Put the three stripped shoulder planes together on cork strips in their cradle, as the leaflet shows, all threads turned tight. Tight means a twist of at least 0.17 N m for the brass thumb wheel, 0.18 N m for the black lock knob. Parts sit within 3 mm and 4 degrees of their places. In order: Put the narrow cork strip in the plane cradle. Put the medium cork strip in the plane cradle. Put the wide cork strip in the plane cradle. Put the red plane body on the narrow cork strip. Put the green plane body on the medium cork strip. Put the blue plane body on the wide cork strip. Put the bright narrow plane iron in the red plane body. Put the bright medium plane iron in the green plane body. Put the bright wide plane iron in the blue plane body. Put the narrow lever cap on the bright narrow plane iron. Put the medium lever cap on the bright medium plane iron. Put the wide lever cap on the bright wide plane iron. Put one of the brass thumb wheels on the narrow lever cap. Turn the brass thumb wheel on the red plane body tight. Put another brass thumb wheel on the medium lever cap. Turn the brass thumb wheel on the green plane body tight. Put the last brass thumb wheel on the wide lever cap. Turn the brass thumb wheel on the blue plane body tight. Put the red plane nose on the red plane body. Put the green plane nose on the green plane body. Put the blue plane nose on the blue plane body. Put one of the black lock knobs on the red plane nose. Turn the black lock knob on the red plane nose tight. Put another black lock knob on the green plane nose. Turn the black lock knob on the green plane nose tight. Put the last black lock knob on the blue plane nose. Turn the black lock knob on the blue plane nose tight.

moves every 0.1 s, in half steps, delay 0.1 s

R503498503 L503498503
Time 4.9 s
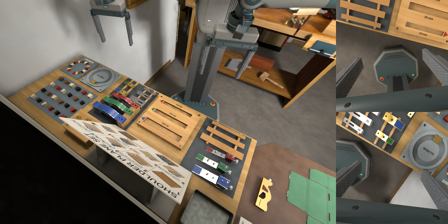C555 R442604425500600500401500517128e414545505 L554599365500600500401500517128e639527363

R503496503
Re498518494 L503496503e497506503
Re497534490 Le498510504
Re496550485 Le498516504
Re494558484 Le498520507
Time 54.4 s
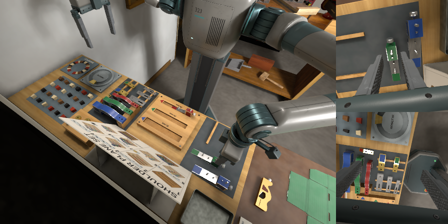C555 R430594414500600500553500585128e405543493 L555645297500600500445500416038e637561313

L501538502
L503546500
L503548500
L503542503
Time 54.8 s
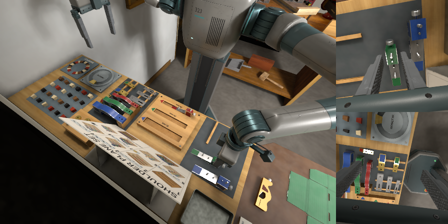C555 R430594414500600500553500585128e405543493 L555651296500600500445500416038e637564312

L503534503
L501524502
L501516502
hold
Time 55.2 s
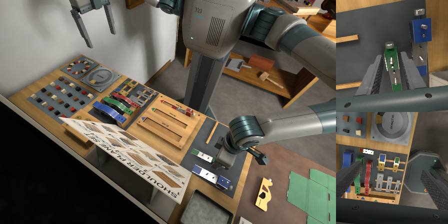C555 R430594414500600500553500585128e405543493 L555657296500600500445500416038e636568312

hold
hold
hold
L501498502500500500462
hold
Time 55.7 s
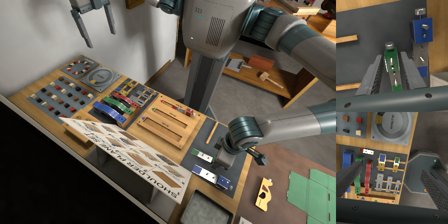C555 R430594414500600500553500585128e405543493 L555658297500600500445500416038e636568312

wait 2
L501492502
L500478503
L493462514500500503500
L480446532498500504500
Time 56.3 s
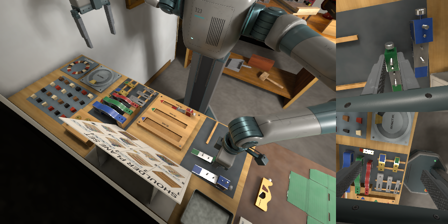C555 R430594413500600500553500585128e405543493 L555658297501600500445500416025e636568312

L464442559497500505500e483468499
L443448585495498507500
L430460603496498508500
L424474611495498509500
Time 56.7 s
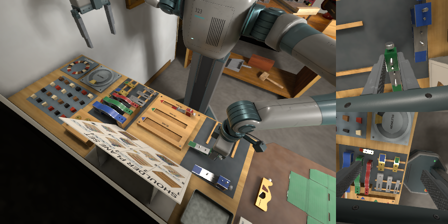C555 R430594414500600500553500585128e405543494 L550649304498600498446497416025e634564312

L423482614495500509500
L423486614495500509500e416490490
L428488610495500509500e410492492
L435492599496498508500e412490495
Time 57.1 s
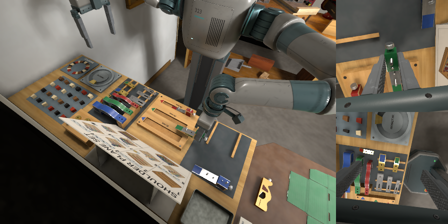C555 R430594413500600500553500585128e405543493 L536646323493600494447491416025e622562310

L447498583496498508500
L459504563
L473508546
L483510527500500503500
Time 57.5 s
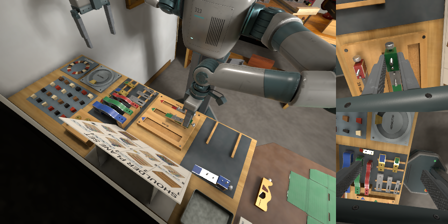C555 R429595414500600500553500585128e405543493 L525646338489599491448487416025e608561309

L494508515
hold
hold
L501496502
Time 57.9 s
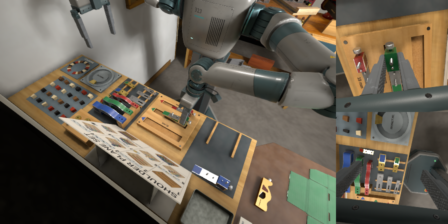C555 R429594414500600500553500585128e405543493 L523648342489599491448486416025e604562309

hold
hold
L501506502
L503516503
L503520503
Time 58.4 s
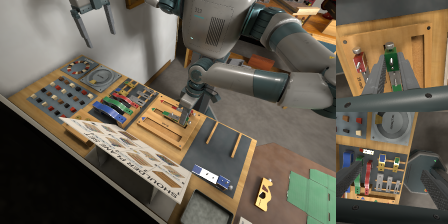C555 R429594414500600500553500585128e405543493 L523649342489599491448486416025e604562309

L504514502
L505506503
L507500505
L507500505506500498500
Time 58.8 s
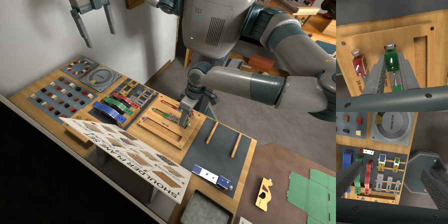C555 R429594414500600500553500585128e405543493 L523652342488599491448486416025e603565309

L504502502512500493500
L503504497518500487500
L503504497518502485500
L505502496512500487500
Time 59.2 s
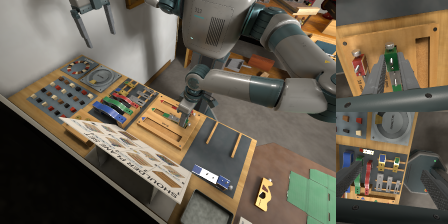C555 R429594414500600500553500585128e405543494 L523653342494600498447495415025e603566309

L505502496504500492500
L506502498498500494500
L504502499
hold
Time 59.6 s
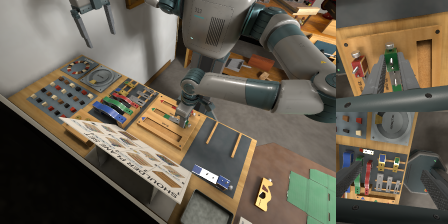C555 R429594414500600500553500585128e405543494 L524654341500600501447500415025e601566309

hold
hold
L503500500500500500520
hold
hold
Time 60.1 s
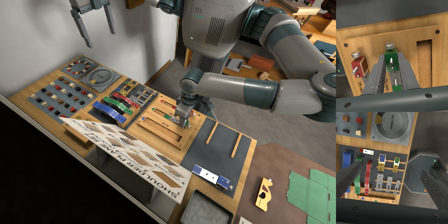C555 R429594414500600500553500585128e405543493 L524654341500600500447500415026e600566309

hold
L501492502
L501478502e498484501
L503454500e504468502
L506432498e507452505
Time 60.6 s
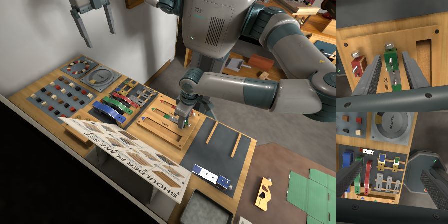C555 R429594414500600500553500585128e405543493 L523654341500600500447500415045e599565309

L516424476e527454504
L533428443
L549448409
L562470388
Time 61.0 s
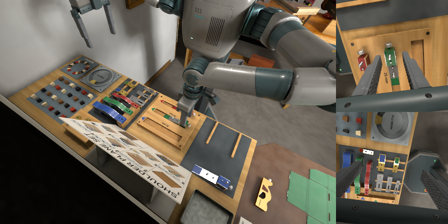C555 R429594414500600500553500585128e405543493 L525642337500600500447500415045e604558310

L566488379
L567498378
L566502379e572512505
L566504379e563506507
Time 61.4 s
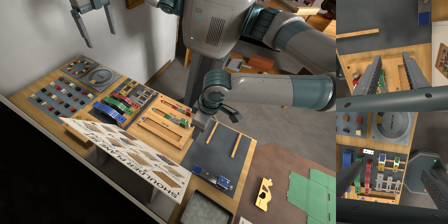C555 R430594413500600500553500585128e405543493 L536638317500600501447501415045e620558310

L564504378
L566504377
L564506383
L557508394497498500500
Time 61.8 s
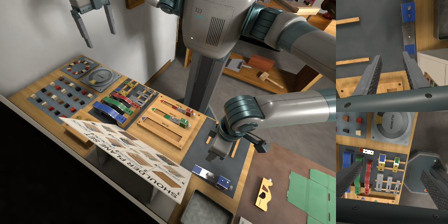C555 R430594414500600500553500585128e405543494 L547639297500600501447501415045e630560311

L546512415
L536514434
L525516455
L517516473
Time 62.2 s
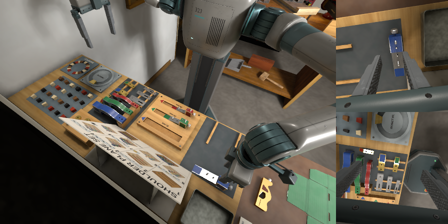C555 R430594413500600500553500585128e405543494 L556641280500600501447501415045e634563312

L508512488
hold
hold
hold
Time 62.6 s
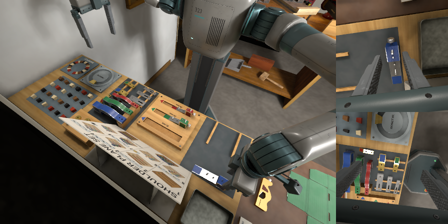C555 R430594413500600500553500585128e405543494 L558644277500600500447500415045e635564312

L500506500
L500514497500502500500
L502528499
L502540499
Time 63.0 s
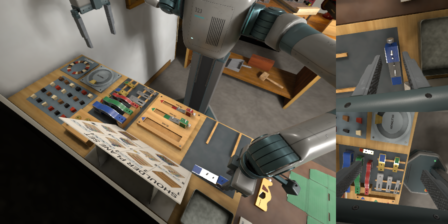C555 R430594414500600500553500585128e405543493 L558646276500600500447500415045e634565312

L501546502
L501546502e493518498
L501540502
L501534502
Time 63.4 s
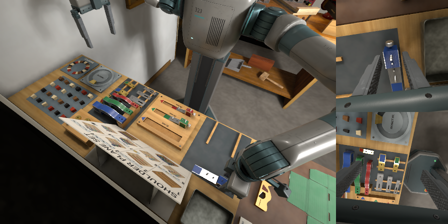C555 R430594413500600500553500585128e405543493 L558654276501600500447501415045e633568311

L501524502
L503518503
hold
hold
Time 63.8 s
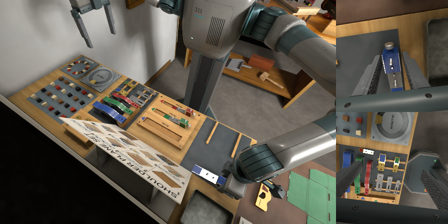C555 R430594413500600500553500585128e405543494 L558658276500600500447500415045e633570311

hold
hold
L501498502498500501460
L501498502498500501460
L501498502500500500460
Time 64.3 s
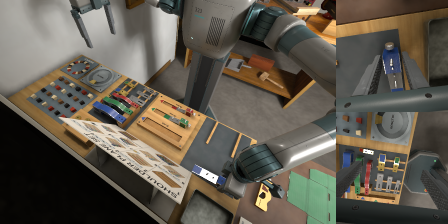C555 R430594414500600500553500585128e405543494 L558658276500600500447500415031e633570311

L501498502500500500490
L500492503500500500490
L495482507500500500490
L485468520500500503500
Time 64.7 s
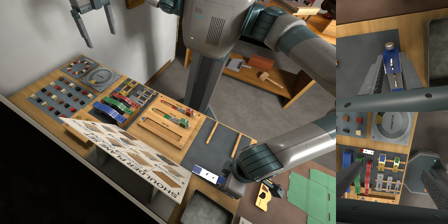C555 R430594413500600500553500585128e405543494 L558658276500600500447500415032e633570311

L468458537
L452456558498500504500
L436456580497500505500
L425460592498500507500e458480494
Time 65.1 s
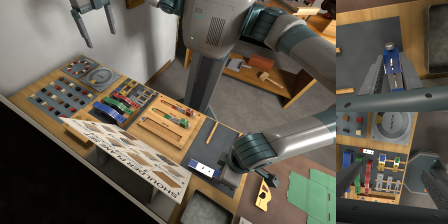C555 R430594413500600500553500585128e405543494 L552653283499600499447499415032e632568311

L419468597498500507500e452484493
L418476598498500507500e444484492
L419478599498500507500e440488493
L419478599496500508500e435490494
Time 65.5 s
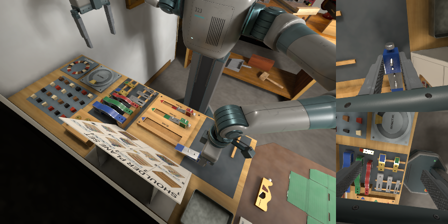C555 R430594413500600500553500585128e405542494 L538649299496600496447495415032e625565310

L419480602498500507500e426488497
L422484594498500507500e425492498
L432488586498500507500e429496500
L443494572e440498501
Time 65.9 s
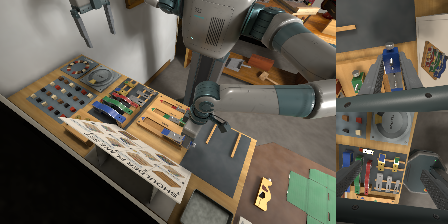C555 R429594414500600500553500585128e405543494 L523646315493600494448491415032e613563309

L457500557500500506500
L471504540
L484506524
L493506514
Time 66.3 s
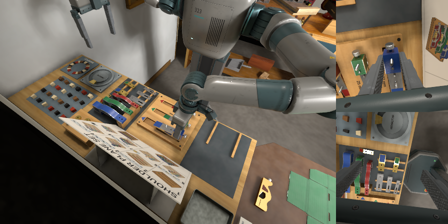C555 R429594414500600500553500585128e405543494 L516647324491599493448489415032e604563309

L500502506500502503500
hold
hold
hold
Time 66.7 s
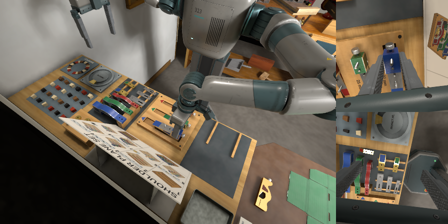C555 R429594413500600500553500585128e405543494 L515648325490599493447489416032e602564309

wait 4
L503504500
L504514502
L504518502501498502500
L504512502
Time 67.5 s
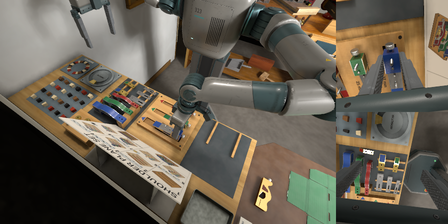C555 R429594414500600500553500585128e405543494 L515650325490599493447489416032e602564309

L504506505
L505500506501500502500
L507500505504502499500
L506500500510502494500
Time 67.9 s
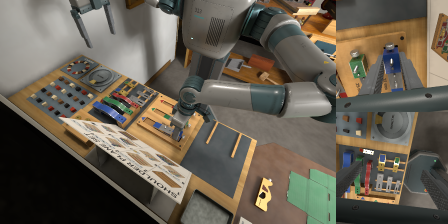C555 R429594414500600500553500585128e405543494 L515652325490599494448489415032e602566309

L504502499515500490500
L503502497514500488500
L503502497508500491500
L506500498502500493500
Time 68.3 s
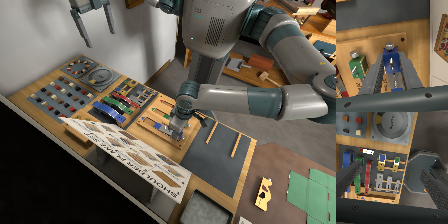C555 R429595413500600500553500585128e405543494 L516654325496600501447499415032e601567309

L504500499499500496500
L504498499497500497500
L503498500
hold
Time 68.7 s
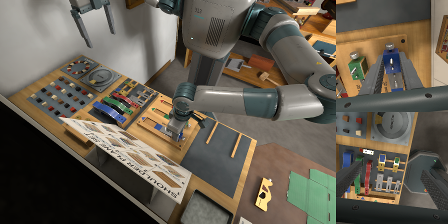C555 R429594414500600500553500585128e405543494 L516655324499600501447500415032e598567309

hold
R513494497500500500460 L503500500500500500510
R526494494500500500460 L503498500500500500508
R544506487498502501460 L503486500
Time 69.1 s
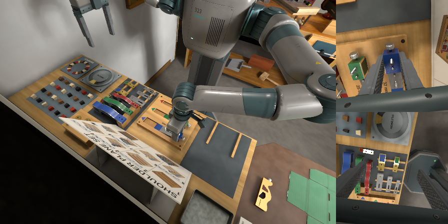C555 R430594413501600500553500585096e405543493 L516655324500600500447500415042e598567309

R561524480498502501460 L503470500
R579546473500504500460 L507448499e504468502
R591562471500504500479 L517432496e517458501
R596572469500504500500 L545424488e550454500
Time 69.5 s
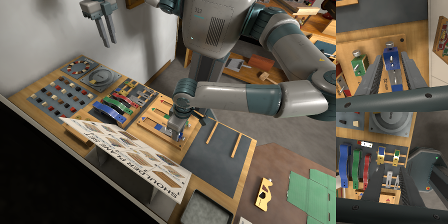C555 R440599410500600500554500584026e405541488 L516649324500600500447500415040e598565309

R599576469500504500500e502486412 L577424480
R601578468e506488401 L603436473500500500500
R601578468499504498500e509492393 L616446470
R599578469 L620458469
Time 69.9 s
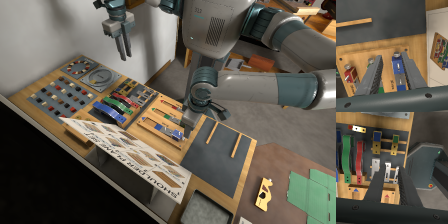C555 R457613404499600500556500583026e405538473 L529637321499600500447499415040e610557310

R596580469499504498500 L621464466
R592584470499504498500 L621466466
R589588472 L624468467
R580594474499504498500e528538377 L624466467e616498536
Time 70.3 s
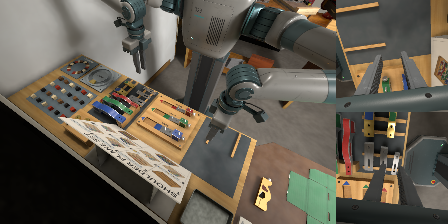C555 R473627399499600500558500581026e408538452 L549631315499600500447499415040e632556312

R569598479e527550389 L622466468e612502539
R547598487e519558416 L622468468e609502542
R523592493e507566447 L620470469
R506578500e500560472 L610474473
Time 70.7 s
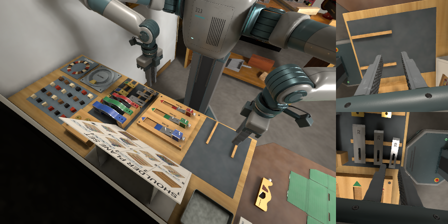C555 R484644395499600501559500581026e413546432 L571626309499600500447500415040e653556319

R500562503e496550485 L596480477
R498542504 L575488481
R500528503 L561496485
L539504491
